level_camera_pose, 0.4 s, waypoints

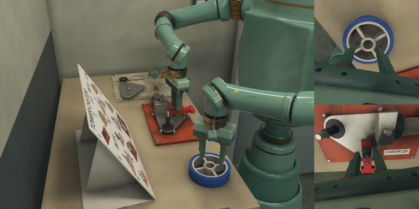R 72 552 1020, 0 100 0, -37 0 93, 29. L 161 569 723, 1 100 0, -88 1 48, 49. Base. Camera 625, 0 47 88, 100 0 0
R518638505500600500463500593029 L540642431501600500412501548049 B500500500

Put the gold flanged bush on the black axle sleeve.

R517630518500600500475500597029
